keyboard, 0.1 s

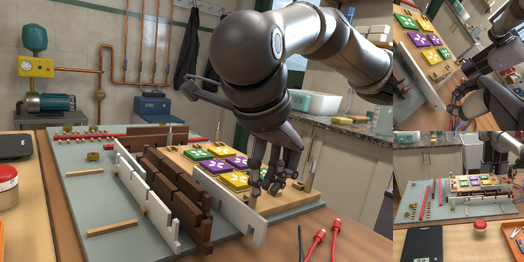R 114 159 341, 0 100 -1, 79 1 61, 17, tips 12 24 105, 20 54 105, 5 54 105, -9 34 56. Base. Camera 261, 3 25 97, 99 -12 0

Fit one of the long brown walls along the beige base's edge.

> a7 r5 w4 q8 x1
